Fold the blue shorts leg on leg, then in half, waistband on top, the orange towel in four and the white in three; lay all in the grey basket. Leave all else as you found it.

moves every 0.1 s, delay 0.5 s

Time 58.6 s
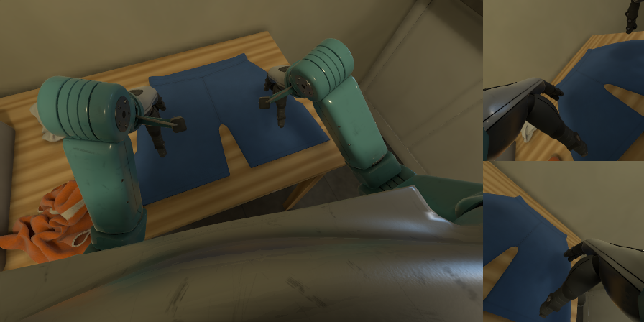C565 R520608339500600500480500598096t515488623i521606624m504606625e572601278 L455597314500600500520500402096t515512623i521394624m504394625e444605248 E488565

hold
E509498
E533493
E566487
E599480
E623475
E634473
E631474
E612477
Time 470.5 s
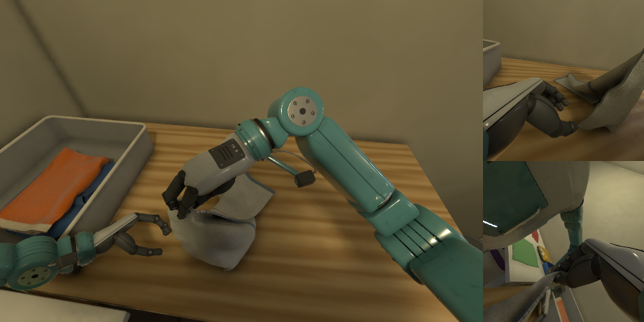C546 R476573295444582491436450442000t516539625i522551626m505549625e567582285 L450626305581557490487500401035t515478624i521428626m504428625e366552254 E506546

R500499500
hold
hold
hold
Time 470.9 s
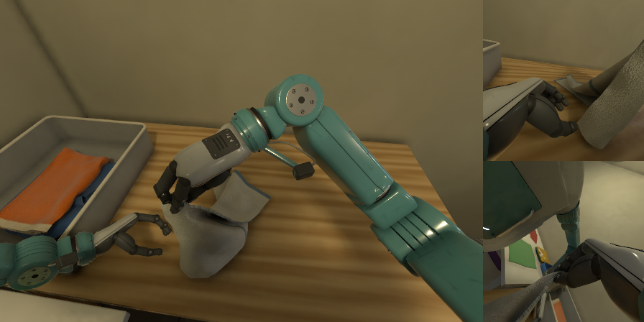C546 R474568294444582491436450442000t516539625i522551626m505549625e566579287 L450626305581557490487500401035t515478624i521428626m504428625e366552254 E506546

hold
hold
hold
hold
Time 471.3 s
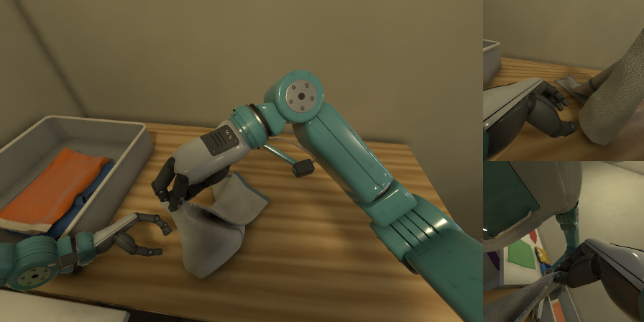C546 R474567294444582491436450442000t516539625i522551626m505549625e565579287 L450626305581557490487500401035t515478624i521428626m504428625e366552254 E506546

hold
hold
hold
hold
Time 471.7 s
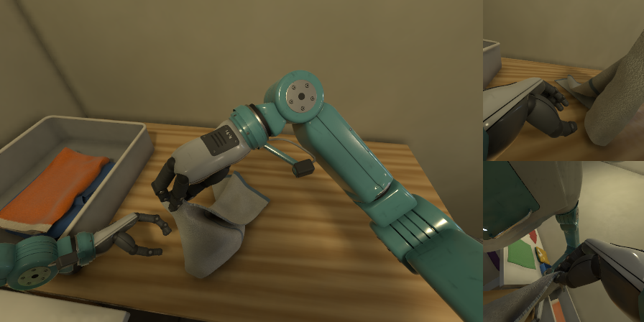C546 R474567294444582491436450442000t516539625i522551626m505549625e565579287 L450626305581557490487500401035t515478624i521428626m504428625e366552254 E506546

hold
hold
hold
hold
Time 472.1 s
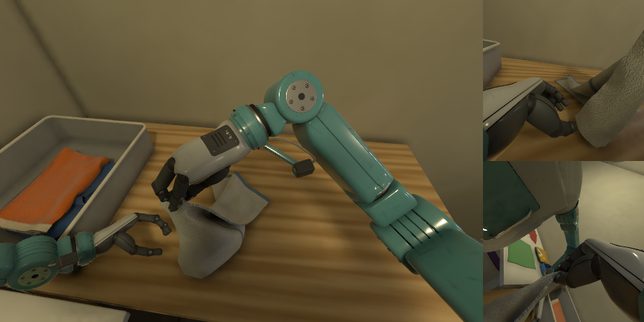C546 R474567294444582491436450442000t516539625i522551626m505549625e565579287 L450626305581557490487500401035t515478624i521428626m504428625e366552254 E506546

hold
hold
hold
hold
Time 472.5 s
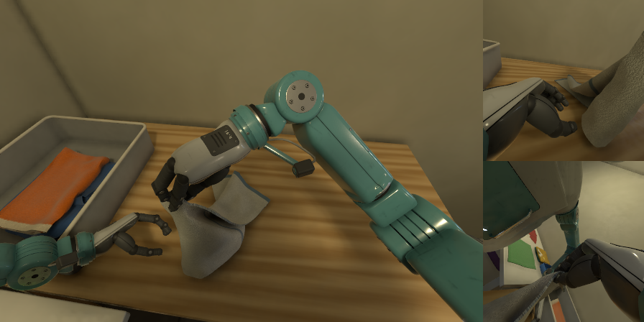C546 R474567294444582491436450442000t516539625i522551626m505549625e565579287 L450626305581557490487500401035t515478624i521428626m504428625e366552254 E506546

hold
hold
hold
hold
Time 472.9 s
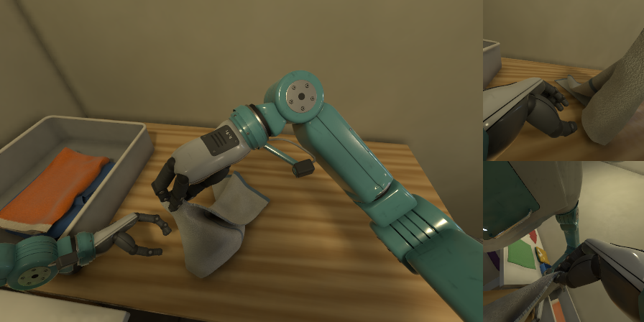C546 R474567294444582491436450442000t516539625i522551626m505549625e565579287 L450626305581557490487500401035t515478624i521428626m504428625e366552254 E506546

hold
hold
hold
hold
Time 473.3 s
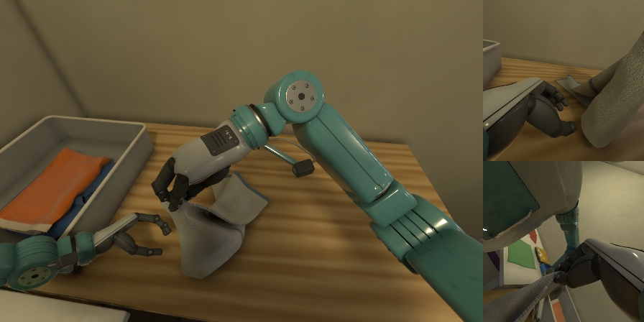C546 R474567294444582491436450442000t516539625i522551626m505549625e565579287 L450626305581557490487500401035t515478624i521428626m504428625e366552254 E506546

hold
hold
hold
hold
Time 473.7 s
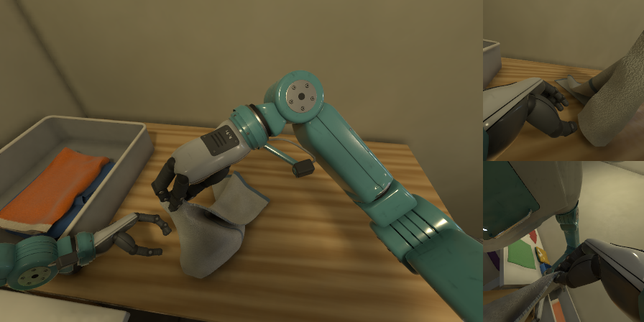C546 R474567294444582491436450442000t516539625i522551626m505549625e565579287 L450626305581557490487500401035t515478624i521428626m504428625e366552254 E506546

hold
L502499502502506500500
L504499505503512501500
L506499506504515502500
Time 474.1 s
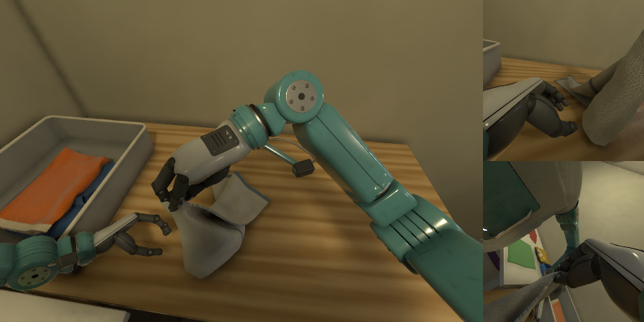C546 R474567294444582491436450442000t516539625i522551626m505549625e565579287 L450626305581557490487500401035t515478624i521428626m504428625e366552254 E506546

L506499507504514502500e506496521
L507498507504514502500
L508498509504514502500
L509498509504515502500
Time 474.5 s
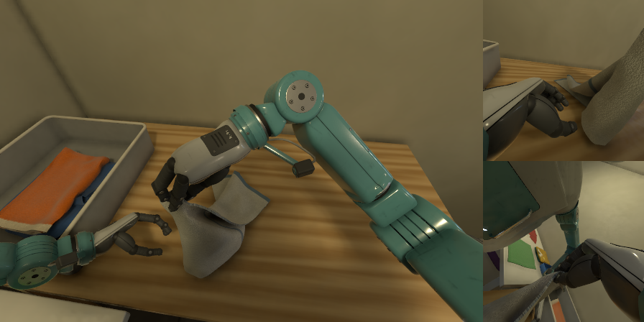C546 R474567294444582491436450442000t516539625i522551626m505549625e565579287 L450626305581557488484502401035t515478624i521428626m504428625e366552254 E506546

L509498509504515502500
L509498510504514502500e511501520
L510498510505514501500e512501520
L510498509505514501500
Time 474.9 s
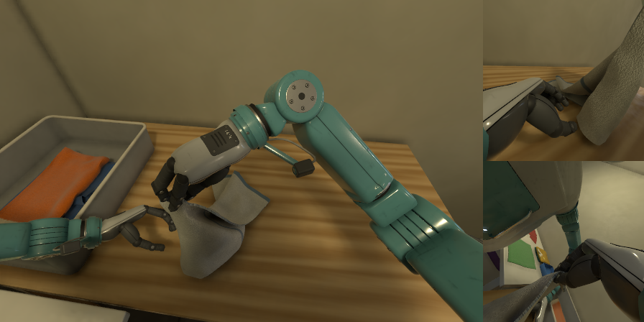C546 R474567294444582491436450442000t516539625i522551626m505549625e565579287 L453625308576560475464507407035t515478624i521428626m504428625e369551263 E506546

L510497510504514501500
L510497510504514502500e515501520
L510498510504514502500
L509498509504514501500
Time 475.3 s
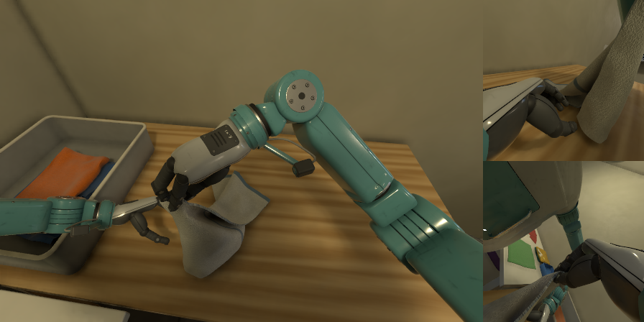C546 R474567294444582491436450442000t516539625i522551626m505549625e565579287 L456624311567564463445511417035t515478624i521428626m504428625e373550272 E506546

L509498508505514501500
L508498507505514502500
L507498506504514502500
L506498505504514501500
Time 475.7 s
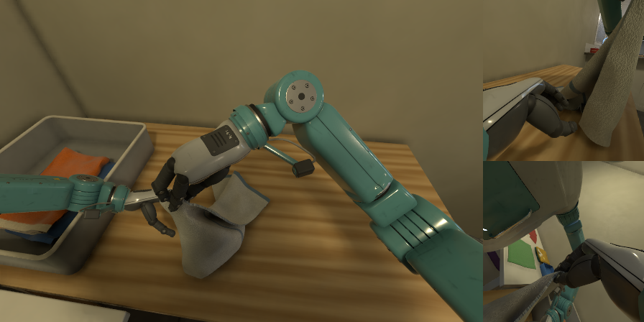C546 R474567294444582491436450442000t516539625i522551626m505549625e565579287 L460623315557568454429515432035t515478624i521428626m504428625e379549281 E506546

L505499504504513501500
L503499503503508501500
hold
hold
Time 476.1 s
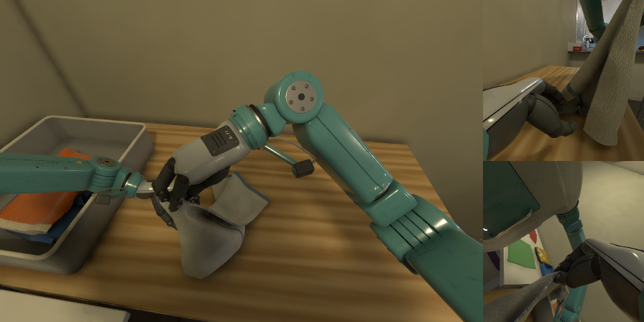C546 R474567295444582491436450442000t516539625i522551626m505549625e565579287 L463623318546572448416517449035t515478624i521428626m504428625e387549289 E506546

L500500500500500500500
hold
hold
hold
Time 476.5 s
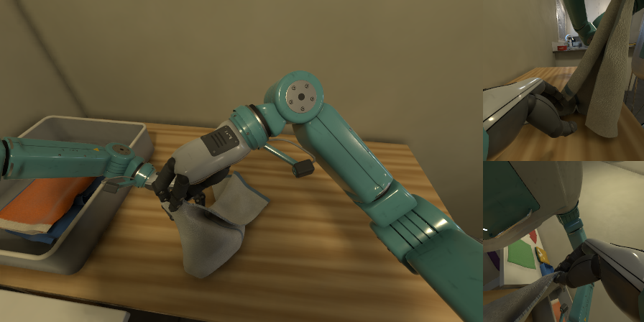C546 R474567295444582491436450442000t516539625i522551626m505549625e565579287 L465623320535576445408518465035t515478624i521428626m504428625e393549295 E506546

hold
hold
hold
L502500499500506500500t500502500i500497500m500498500
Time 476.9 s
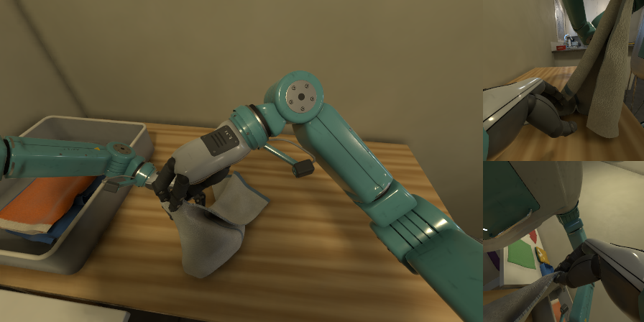C546 R474567295444582491436450442000t516539625i522551626m505549625e565579287 L465623320535576445408518466035t515478624i521428626m504428625e393549295 E506546

L503501499499512501500
L505501498499515501500t500502500i500498500m500498500
L505502497499515501500
L505502496499514501500
L504503495499514501500
L504504494500514501500
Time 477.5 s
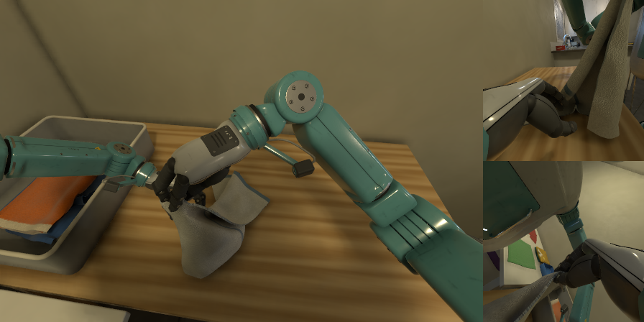C546 R474567295444582491436450442000t516539625i522551626m505549625e565579287 L465623320533576444407518468036t515478624i521428626m504428625e394549296 E506546

L504504494500515501500e518509507
L503503494499515501500
L502504494499513501500
L501505492500508501500
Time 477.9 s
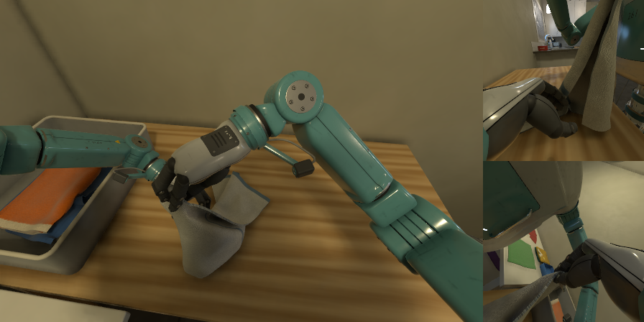C546 R474567295444582491436450442000t516539625i522551626m505549625e565579287 L467623318520576437402516489039t515480624i521426626m504426625e403550301 E506546

L499506490
L497507488
L496509486
L496510485
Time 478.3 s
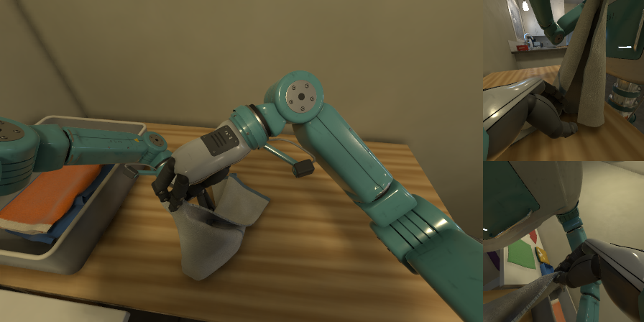C546 R474567294444582491436450442000t516539625i522551626m505549625e565579287 L467625315505575434402515510039t515480624i521426626m504426625e411554304 E506546

L497509486
L497507488
L497506491
L499504495
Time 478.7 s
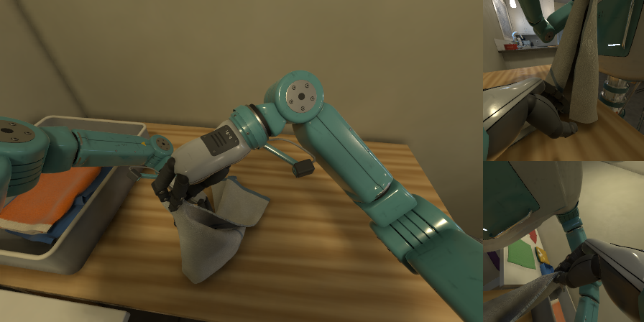C546 R474567294444582491436450442000t516539625i522551626m505549625e565579287 L467627312499575434402514517039t515480624i521426626m504426625e412554304 E506546

L500501498
hold
hold
hold
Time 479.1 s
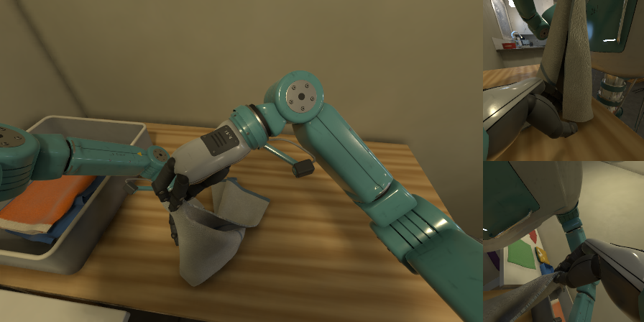C546 R474567294444582491436450442000t516539625i522551626m505549625e565579287 L466631306499575434402514517039t515480624i521426626m504426625e408555303 E506546

hold
hold
hold
hold
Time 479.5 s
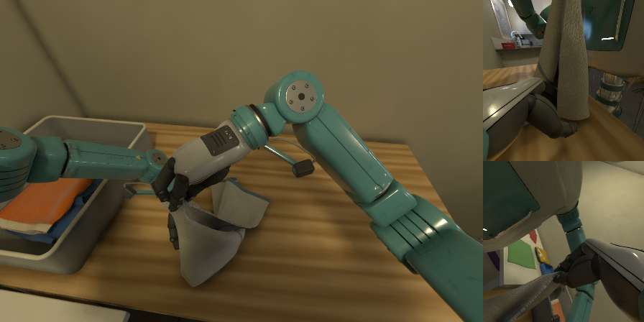C546 R474567294444582491436450442000t516539625i522551626m505549625e565579287 L465632304499575434402514517039t515480624i521426626m504426625e407555302 E506546

L501498502t500494500i500506500m500505500
L501497503
L501496504i500506500m500505500
L501496503t500495500i500506500m500505500
Lt500496500i500506500m500505500
Lt500496500i500506500m500505500
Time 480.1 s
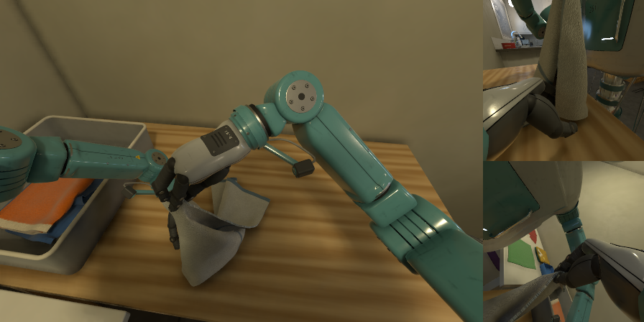C546 R474567294444582491436450442000t516539625i522551626m505549625e565579287 L465631304499575434402514517038t515479624i521427626m504427625e408555302 E506546

L500500500t500496500i500506500m500505500
Lt500496500i500506500m500505500
Lt500496500i500506500m500505500
Lt500495500i500507500m500505500
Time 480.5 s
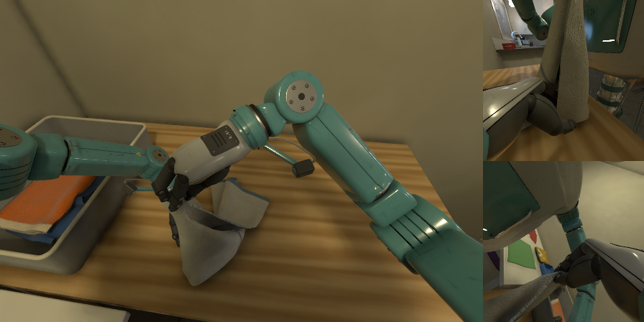C546 R474567294444582491436450442000t516539625i522551626m505549625e565579287 L466630306499575434402514517025t515473624i521434626m504433625e408555303 E506546

Lt500495500i500507500m500505500
Lt500495500i500507499m500505500
Lt500495500i500508498m500505500
Lt500494500m500505500
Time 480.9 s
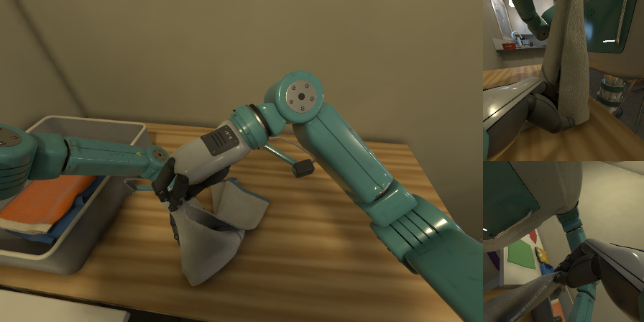C546 R474567294444582491436450442000t516539625i522551626m505549625e565579287 L466630306499575434402514517014t515469625i521441626m504439625e408555303 E506546

Lt500493499m500506499
Lt500497499i499503499m500506499
Lt500494499m500502500
Lt501484495i498510496m501504498
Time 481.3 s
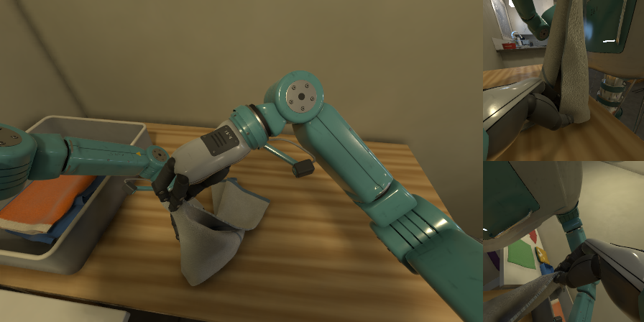C546 R474567294444582491436450442000t516539625i522551626m505549625e565579287 L466630306499575434402514517003t515464625i521448626m504445626e408555303 E506546

Lt503473490i498517493m501507496
Lt504466484i497523489m501511493
Lt504467485
hold
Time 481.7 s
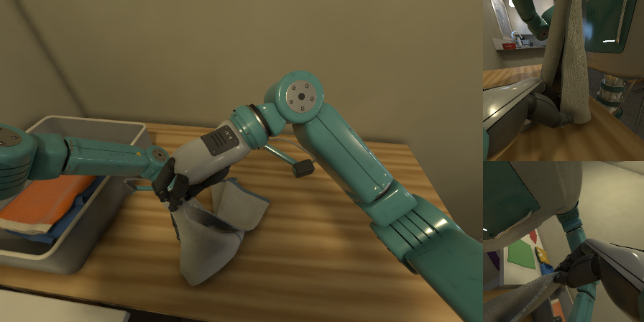C546 R474567294444582491436450442000t516539625i522551626m505549625e565579287 L466630306499575434402514517001t515464626i521448626m504449626e408555303 E506546

hold
hold
hold
L499500500
hold
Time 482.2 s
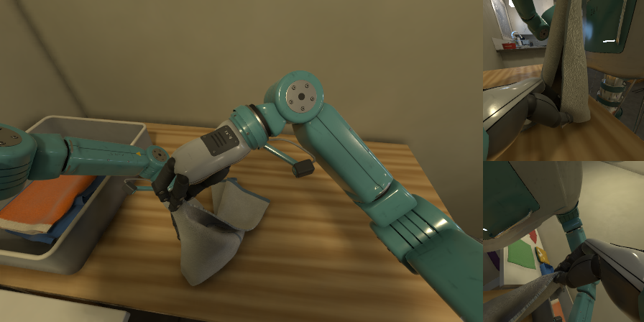C546 R474567294444582491436450442000t516539625i522551626m505549625e565579287 L466630306499575434402514517000t514462625i522449626m504448626e408555303 E506546

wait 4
R503499502499501500500 L499499502500499500500
R506499504499502500500 L497497505501497499500
R509498506500503500500 L496495507502496499500
R511498507500504501500 L496493508503495498500
R513497508500505501500e517497499 L495492509503494498500
R514498509499506500500e519496499 L495491509504493498500
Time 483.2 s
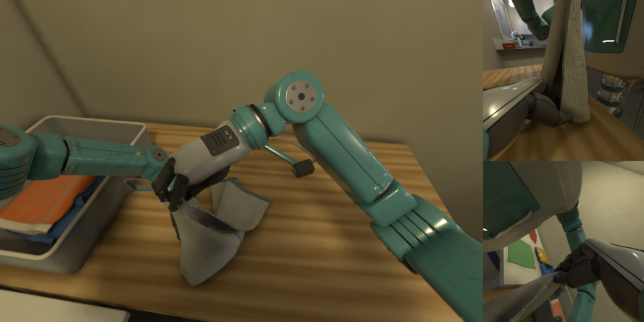C546 R474567294444582491436450442000t516539625i522551626m505549625e565579287 L465630306499575434402514517000t514462625i522450626m504448626e408555303 E506546

R515497510499506500500e517497498 L495489511504492498500m501511494
R516497510500506501500 L494487511504492498500
R518496511500507501500 L495485512504491498500
R519497512499507501500 L496483512505491497500
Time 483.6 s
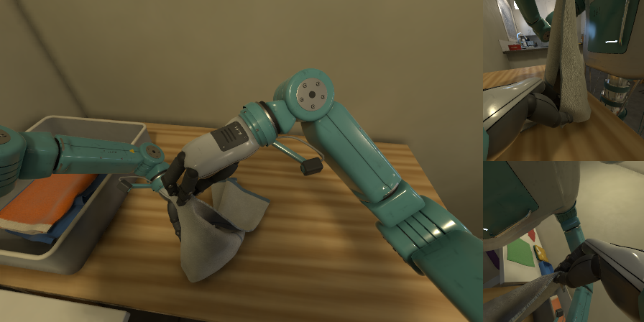C546 R478567297443582493434449445000t516539625i522551626m505549625e568579286 L464628308504577436402515512000t514462625i522450626m504448626e405553302 E506546

R520496513499507501500 L495482513505491497500
R521496514499508500500 L495480514505490497500
R522496514499509500500 L497479514505489497500
R522497514500509501500 L498477513506489497500
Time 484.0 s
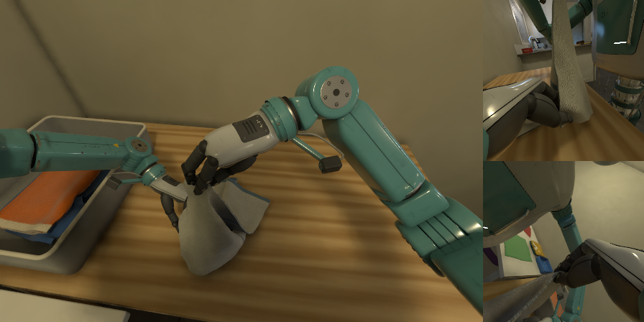C546 R484565301442582497430449451000t516539625i522551626m505549625e576578285 L462624313513580442402517502000t514462625i522450626m505448626e399550299 E506546

R523496515500508501500 L498476513506489497500
R523495515499508501500 L498475514506489497500
R523496515499509501500 L499474514506488497500
R524496515499510501500 L501473514506488497500
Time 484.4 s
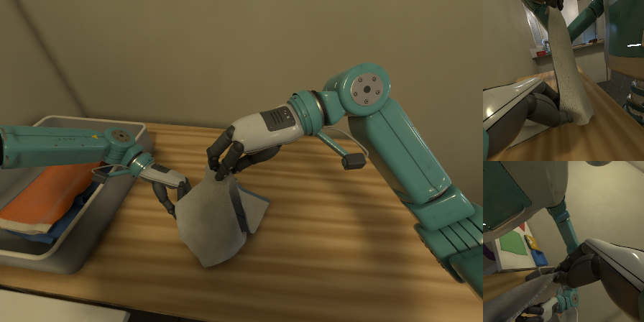C546 R492564307441581503425447460000t516539625i522551626m505549625e583578283 L461616319524583450403522490000t514462625i522450626m505448626e392546294 E506546

R524496515499509500500 L502472513506488496500
R524496516499509500500 L503471513506488496500
R524495516500509501500 L505470513506488497500
R523496515500509501500 L506469512505489497500
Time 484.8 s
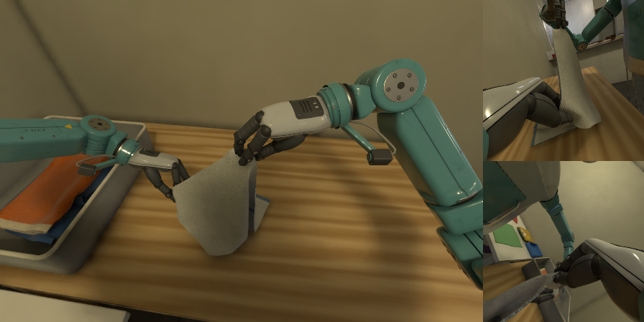C546 R502562313441580510422446470000t516539625i522551626m505550625e590578280 L460606325535586462407527476000t514462625i522450626m505448626e385541288 E506546

R523496514499509501500 L508469511505489496500
R522496515499509501500 L509469511506489496500
R522495515500509501500 L510469511506489497500
R521496514500508500500 L511470510505490497500
